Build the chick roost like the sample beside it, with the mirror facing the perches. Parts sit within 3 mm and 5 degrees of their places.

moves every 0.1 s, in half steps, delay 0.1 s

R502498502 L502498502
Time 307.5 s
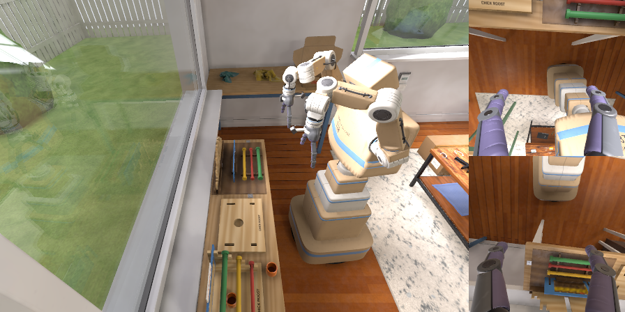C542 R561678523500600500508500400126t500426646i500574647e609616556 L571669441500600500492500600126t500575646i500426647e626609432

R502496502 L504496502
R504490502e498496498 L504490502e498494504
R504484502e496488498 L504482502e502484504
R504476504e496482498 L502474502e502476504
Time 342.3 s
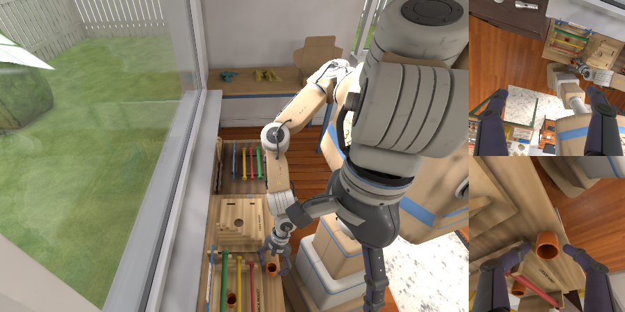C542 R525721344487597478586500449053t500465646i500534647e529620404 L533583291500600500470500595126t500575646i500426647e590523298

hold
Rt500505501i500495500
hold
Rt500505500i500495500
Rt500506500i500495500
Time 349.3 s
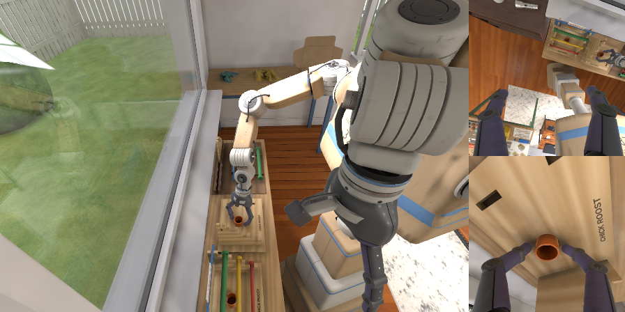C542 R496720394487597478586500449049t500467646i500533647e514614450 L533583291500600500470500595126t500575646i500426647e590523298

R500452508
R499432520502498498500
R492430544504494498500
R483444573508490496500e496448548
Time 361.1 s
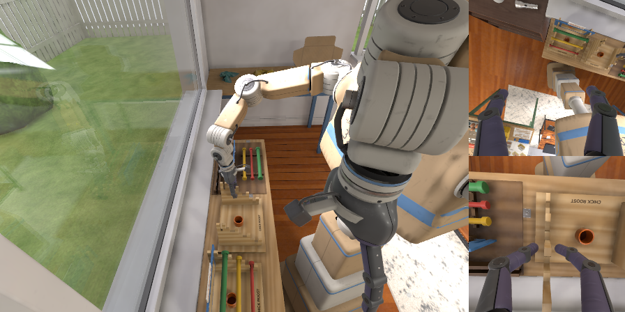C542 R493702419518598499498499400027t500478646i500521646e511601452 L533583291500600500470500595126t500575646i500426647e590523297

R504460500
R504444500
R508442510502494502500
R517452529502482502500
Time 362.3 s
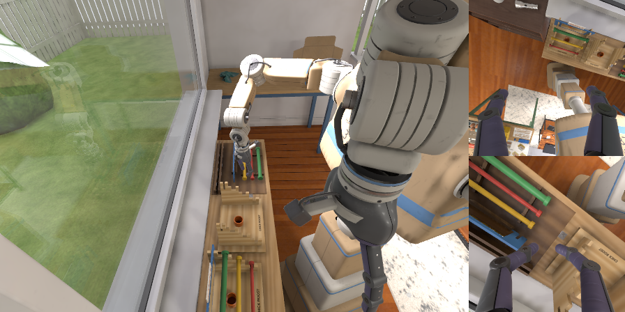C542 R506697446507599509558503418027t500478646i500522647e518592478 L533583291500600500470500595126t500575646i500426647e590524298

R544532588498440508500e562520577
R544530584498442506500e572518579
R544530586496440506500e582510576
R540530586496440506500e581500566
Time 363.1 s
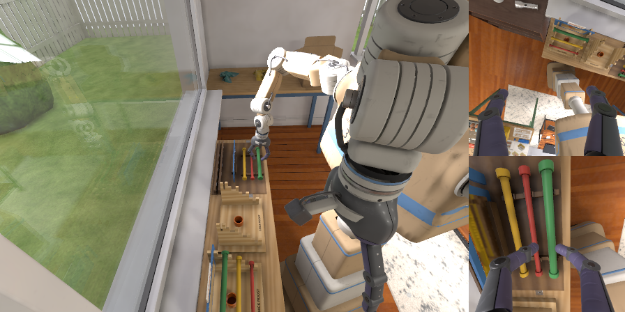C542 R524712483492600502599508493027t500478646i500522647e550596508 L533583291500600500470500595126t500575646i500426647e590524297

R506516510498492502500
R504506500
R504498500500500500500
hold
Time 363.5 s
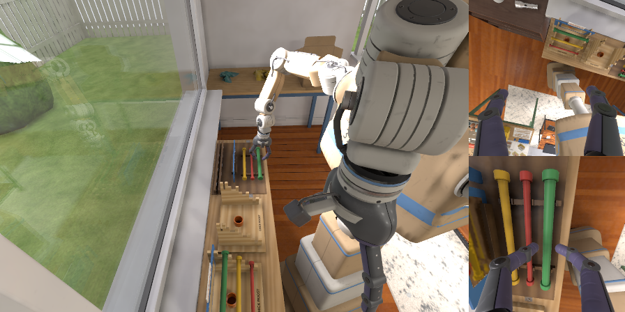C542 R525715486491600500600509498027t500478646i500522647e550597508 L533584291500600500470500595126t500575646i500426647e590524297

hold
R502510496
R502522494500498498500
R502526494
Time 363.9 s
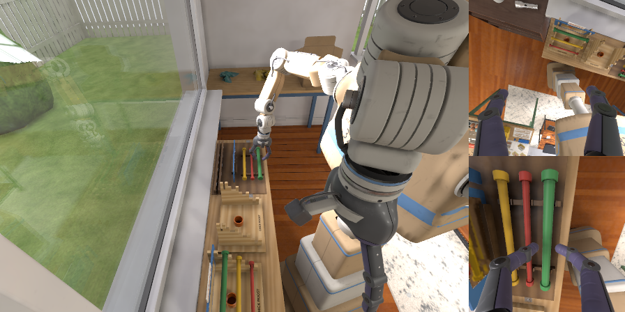C542 R525716486491600500600509498027t500478646i500522647e549597507 L533583291500600500470500595126t500575646i500426647e590523297

R500524496
R500514498
hold
hold
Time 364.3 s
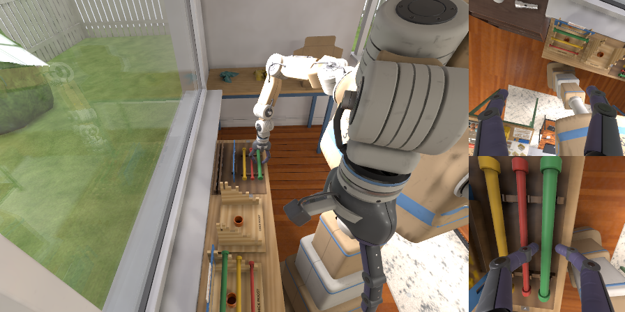C542 R524721485492600500600508499027t500478646i500522647e545601505 L533583291500600500470500595126t500575646i500426647e590524297

Rt500505500i500495500
hold
Rt500505500i500495500
Rt500505500i500495500
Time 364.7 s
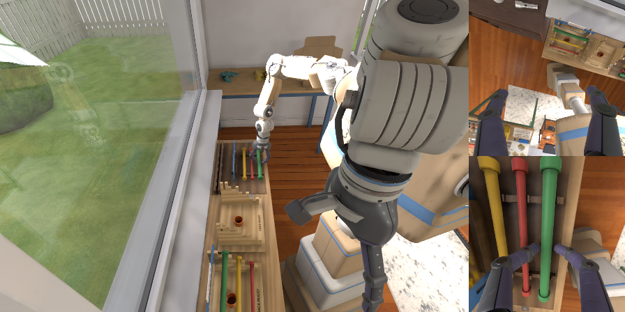C542 R524721485492600500600508499020t500482646i500519647e546601505 L533583291500600500470500595126t500575646i500426647e590523297

Rt500505500i500495500
Rt500501500i500498500
Rt500504498i500493497
Rt500508496i500486494
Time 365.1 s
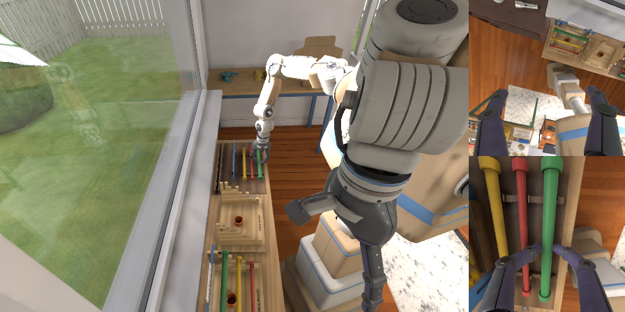C542 R524721485492600500600508499015t500484647i500516647e546601505 L533583291500600500470500595126t500575646i500426647e590524297

R504496500t500512495i500482492
R504486500t500512495
R502474498
R502460498i500483493
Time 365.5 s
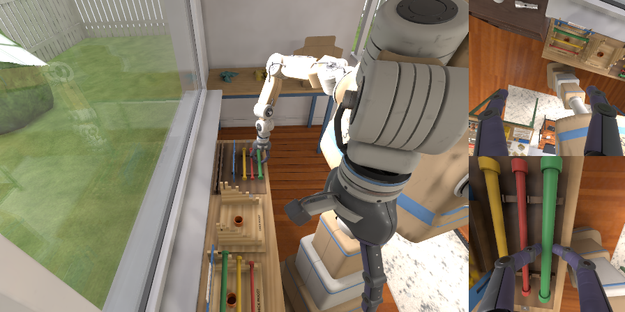C542 R524720485492600500600508499012t500486646i500515646e547599506 L533583291500600500470500595126t500575646i500426647e590523297

R504450498
R504456500
R502468500
R502484498
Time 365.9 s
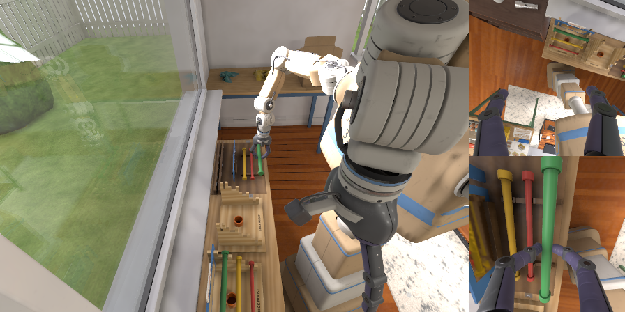C542 R525712485492600500600508499012t500486646i500515646e551595509 L533583291500600500470500595126t500575646i500426647e590523297

hold
hold
hold
R502482498
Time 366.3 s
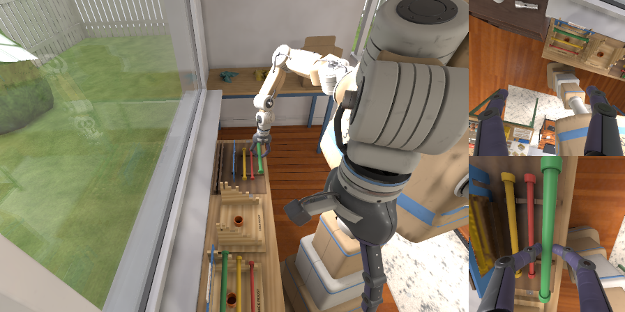C542 R524710485492600500600508499012t500486646i500515646e552595509 L533583291500600500470500595126t500575646i500426647e590524297

R500466490
R490452466
R481444439500502498500
R472452417500500496500
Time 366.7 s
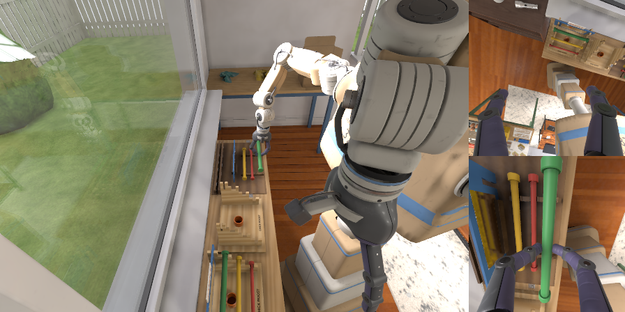C542 R523704482492600500600508499012t500486646i500515646e554593510 L533583291500600500470500595126t500575646i500426647e590523297

R465464404500500494500
R465472398500500494500
R467474397500500496500
R467476399500500496500
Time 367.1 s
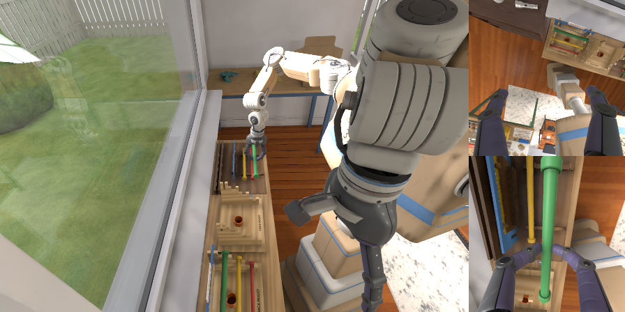C542 R515695460495600500600505499012t500486646i500515646e535596499 L533584291500600500470500595126t500575646i500426647e590524297

R467476399500500496500
R467474397500500496500
R469474399500500496500
R467474397500500496500e443490403
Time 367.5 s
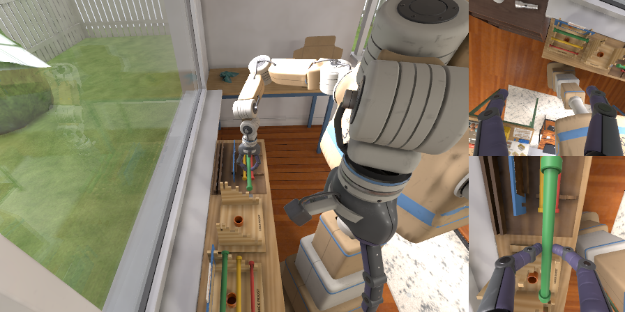C542 R508691440498600500600502499012t500486646i500515646e523597485 L533583291500600500470500595126t500575646i500426647e590523297

R467474397500500496500e449474398
R467474399500500496500e459476396
R469474401500500496500e469478395
R467474401500500496500e479476393
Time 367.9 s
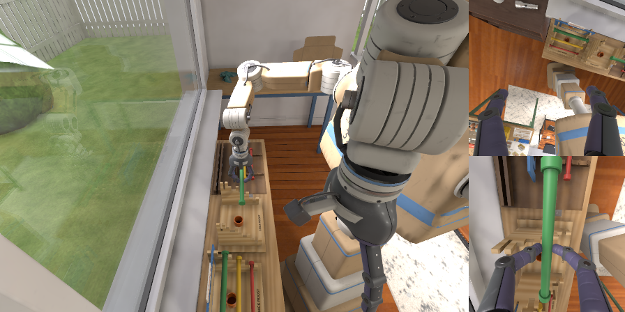C542 R499686418502600500600498499012t500486646i500515646e512593464 L533583291500600500470500595126t500575646i500426647e590523297

R469478405e485478391
R474492419500500498500e497486402
R481510439e502504420
R490522466e504514450
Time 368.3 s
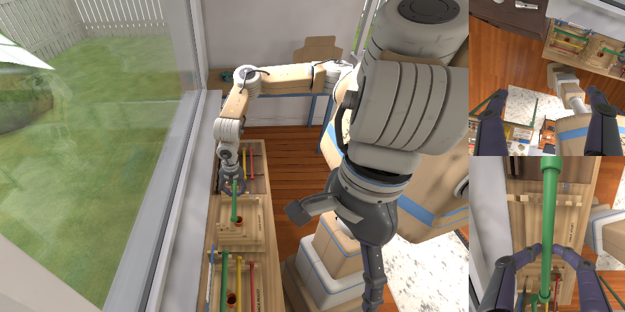C542 R492683398505600501600495499012t500486646i500515646e509589441 L533583291500600500470500595126t500575646i500426647e590523297

R500528490
R502516502
R502504504
hold
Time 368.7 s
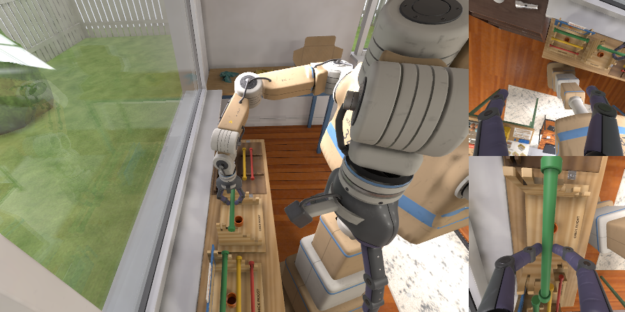C542 R490688393505600500600495499012t500486646i500515646e509592435 L533583291500600500470500595126t500575646i500426647e590523297

hold
R504504502
R506510504502500500500
R506512504
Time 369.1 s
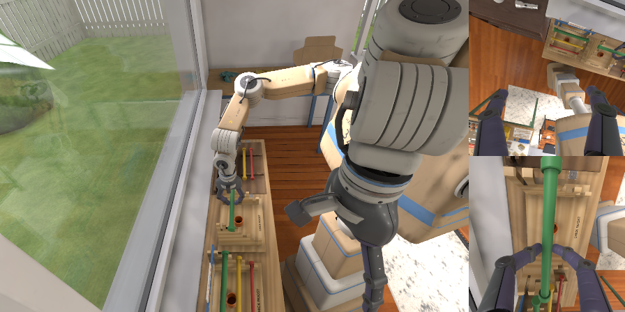C542 R490689394505600500600495499012t500486646i500515646e509592435 L533583291500600500470500595126t500575646i500426647e590523297

R504512502
R504516500
R504518500
R502518502
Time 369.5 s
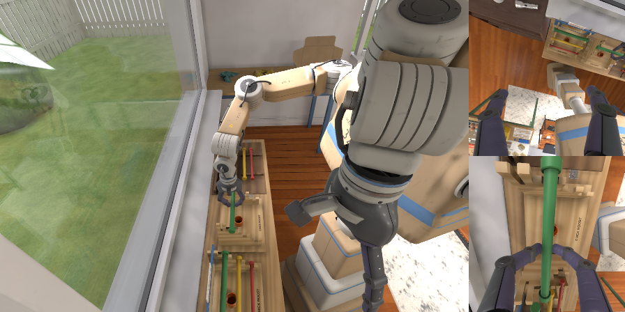C542 R491693394505600501600495499012t500486646i500515646e510595434 L533583291500600500470500595126t500575646i500426647e590523297

R502518502
R504512502
hold
hold
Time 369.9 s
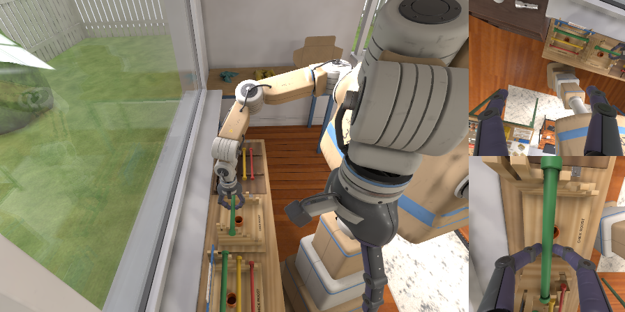C542 R490696394505600501600495499012t500486645i500515646e510597433 L533583291500600500470500595126t500575646i500426647e590523297

Rt500506498i500491497
Rt500501500i500499500
Rt500498500i500502500
Rt500496500i500504500
Rt500494500i500505500
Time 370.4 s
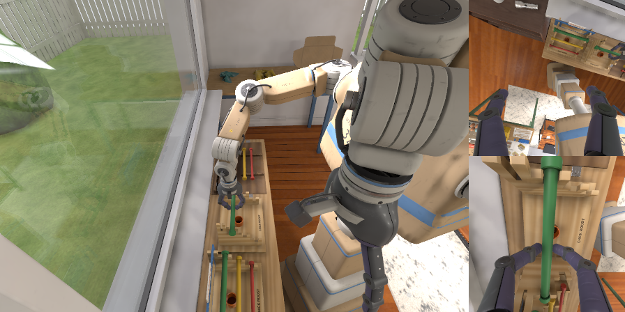C542 R490697394505600501600495499016t500484646i500516647e510597433 L533583291500600500470500595126t500575646i500426647e590523297

Rt500494500i500505500
Rt500496500
hold
R502488500
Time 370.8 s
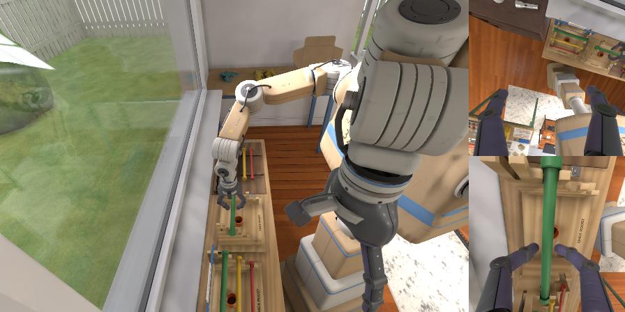C542 R491697394505600501600495499026t500478646i500521647e510597433 L533583291500600500470500595126t500575646i500426647e590523297

R500476500
R502454504
R504428508
R512432531
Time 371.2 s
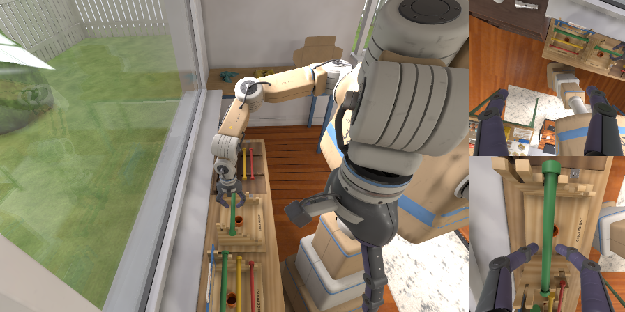C542 R490692394505600501600495499027t500478646i500522647e510594434 L533583291500600500470500595126t500575646i500426647e590523297

R521462569500500502500
R527492595500500504500
R527512603
R527520601500500502500
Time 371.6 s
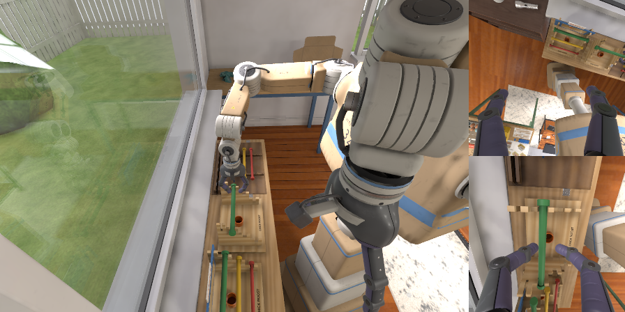C542 R494683407502600501600498499027t500478646i500522647e509588451 L533583291500600500470500595126t500575646i500426647e590523297

R529522601500500504500
R529522599500500504500e528506587
R529524599500500504500e534502582
R529522597500500504500e540508576
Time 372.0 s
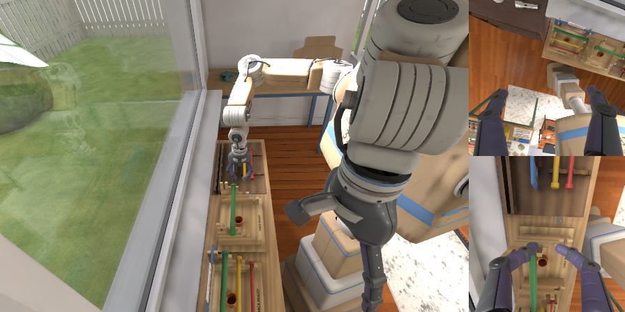C542 R500689432499600500600501499027t500478646i500522647e517590476 L533583291500600500470500595126t500575646i500426647e590524298

R529522599500500504500
R529524601500500504500
R529524599500500504500
R529522597500500504500
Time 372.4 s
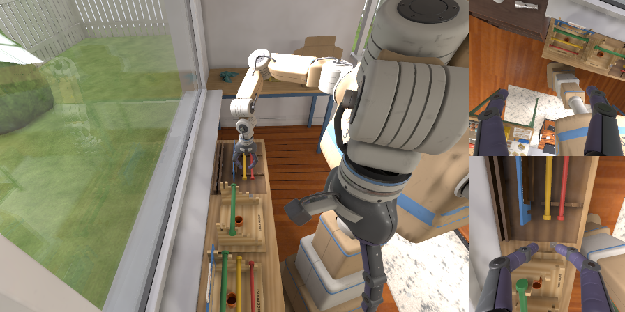C542 R506694451497600500600503499027t500478646i500522647e526591490 L533583291500600500470500595126t500575646i500426647e590523297

R529522597500500506500
R529524597
R527526595500500504500
R522540579500500504500
